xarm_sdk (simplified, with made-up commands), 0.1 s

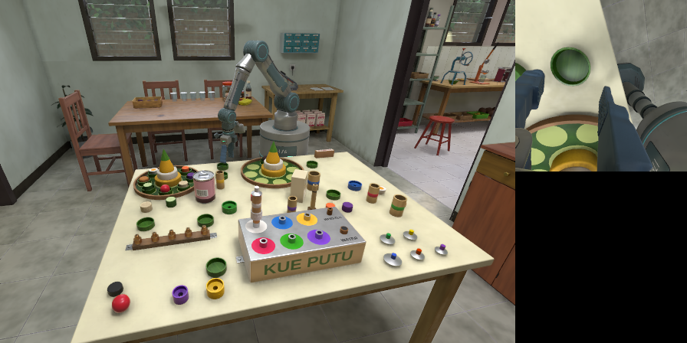R 338 -340 60, -12 3 -99, -92 36 12, 82. Base. Camera 1794 -158 694, -89 -1 -45, -2 100 1
arm.set_servo_cartesian([337.5, -339.9, 60.4, 173.0, -0.8, -111.4])
arm.set_gripper_position(772)
base.move(0.0, 0.0, 0.0)

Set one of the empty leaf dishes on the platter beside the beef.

arm.set_servo_cartesian([342.5, -367.8, 52.7, 174.1, -0.4, -105.4])
base.move(0.1, -0.2, 0.0)
